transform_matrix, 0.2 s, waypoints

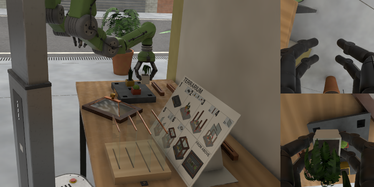R 478 -95 142, 0 -1 -100, -88 47 -1, 39, tips 18 -27 146, 18 28 146, -18 28 146, -18 -27 146. L 381 507 202, 0 0 -100, -5 100 0, 33, tips 18 25 146, 18 -24 147, -18 -24 147, -18 25 147. Base. Camera -525 -1392 672, 56 75 -36, 81 -58 6
right matrix: -0.473 -0.881 0.005 0.478 -0.881 0.473 -0.010 -0.095 0.007 -0.009 -1.000 0.142; gripper: 0.039; thumb: 0.018 -0.027 0.146; index: 0.018 0.028 0.146; middle: -0.018 0.028 0.146; ring: -0.018 -0.027 0.146
left matrix: -0.999 -0.050 -0.002 0.381 -0.050 0.999 -0.004 0.507 0.002 -0.003 -1.000 0.202; gripper: 0.033; thumb: 0.018 0.025 0.146; index: 0.018 -0.024 0.147; middle: -0.018 -0.024 0.147; ring: -0.018 0.025 0.147
base: 0.000 0.000 0.000

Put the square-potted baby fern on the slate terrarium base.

right matrix: -0.403 -0.915 0.002 0.479 -0.915 0.403 0.001 -0.039 -0.002 -0.001 -1.000 0.141; gripper: 0.025; thumb: 0.018 -0.011 0.140; index: 0.018 0.004 0.138; middle: -0.018 0.003 0.137; ring: -0.018 -0.002 0.138
left matrix: -0.999 -0.044 0.001 0.381 -0.044 0.999 -0.002 0.507 -0.001 -0.002 -1.000 0.202; gripper: 0.034; thumb: 0.018 0.026 0.147; index: 0.018 -0.025 0.147; middle: -0.018 -0.025 0.147
